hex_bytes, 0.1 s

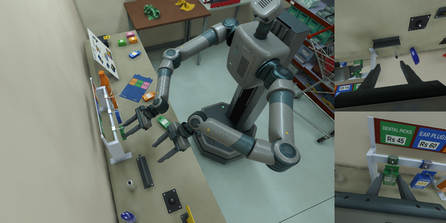R -244 947 539, -79 54 -29, -34 1 94, 49. L -47 866 376, -66 71 -25, 35 0 -94, 72. Base. Camera 1093, 0 81 58, 100 0 0

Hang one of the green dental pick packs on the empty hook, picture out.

8057F97FC8008008006F58008008008008008006F5800800800
